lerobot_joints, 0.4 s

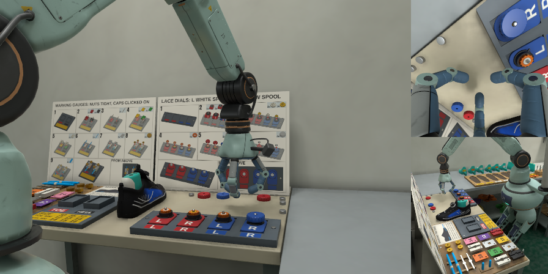R joints 19 37 96 4 40 -141, 478 -178 50, -1 0 -100, -48 88 0, 43, tips 0 -29 132, 25 15 132, -26 15 133. Torso joints 261. Base. Camera -264 -337 265, 95 31 -10, 30 -95 -4
{"j1.pos": 19.4, "j2.pos": 36.6, "j3.pos": 96.1, "j4.pos": 4.2, "j5.pos": 39.6, "j6.pos": -141.1, "grip.pos": 30, "thumb_x.pos": 0.0, "thumb_y.pos": -29.0, "thumb_z.pos": 132.1, "index_x.pos": 25.1, "index_y.pos": 14.9, "index_z.pos": 132.2, "middle_x.pos": -25.7, "middle_y.pos": 14.8, "middle_z.pos": 132.8, "t1.pos": 261.0, "forward.pos": 0.0, "left.pos": 0.0, "turn_left.pos": 0.0}

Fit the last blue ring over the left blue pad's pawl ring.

{"j1.pos": 12.2, "j2.pos": 46.0, "j3.pos": 78.4, "j4.pos": 2.4, "j5.pos": 46.9, "j6.pos": -133.2, "grip.pos": 30, "thumb_x.pos": 0.0, "thumb_y.pos": -28.8, "thumb_z.pos": 132.2, "index_x.pos": 25.3, "index_y.pos": 14.2, "index_z.pos": 132.1, "middle_x.pos": -25.9, "middle_y.pos": 15.0, "middle_z.pos": 132.9, "t1.pos": 261.0, "forward.pos": -0.2, "left.pos": -0.1, "turn_left.pos": 0.0}
